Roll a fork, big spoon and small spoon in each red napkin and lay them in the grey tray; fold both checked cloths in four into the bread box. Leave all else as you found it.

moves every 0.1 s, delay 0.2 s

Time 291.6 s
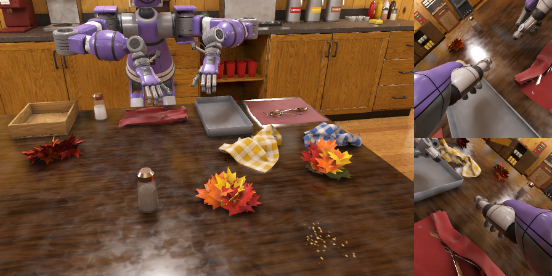C526 R446608545502600500544499410000t564595580i523581605m505584611r486579606e359557579 L498603559500600500511500599000t564404580i523419605m505416611r487422606e548553643

R490501498 L490502495
R496500499500499501500 L495500498499501500500
hold
R500500500500500500500
hold
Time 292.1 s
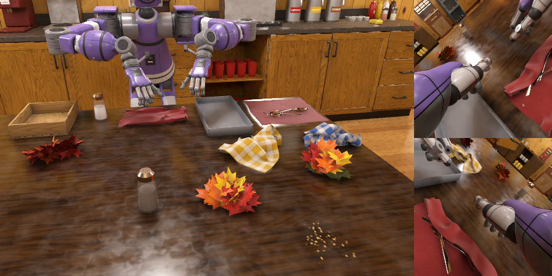C526 R438609543500600500550500413000t564595580i523581605m505584611r486579606e352557582 L489604556500600500517500598000t564404580i523419605m505416611r487422606e545554636

Li500500501
Lt507509506i500498507m500499501
Lt512537524i499490516m500496504r500496505
Lt495568540i498479518m499486511r501487511
Lt457588538i498481512m499484511r501479514
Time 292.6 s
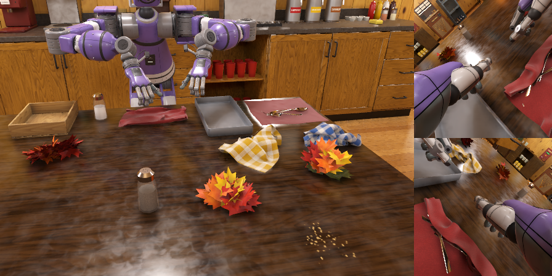C526 R438609543500600500550500413000t564595580i523581605m505584611r486579606e352557582 L489604556500600499517501598000t565406581i523418607m505416611r487422606e545554636

Lt446573521i499488503m499485508r501481510
Lt457540505r500485504
Lt482520497m500495502r500493501
Lt490508498m500498501
hold
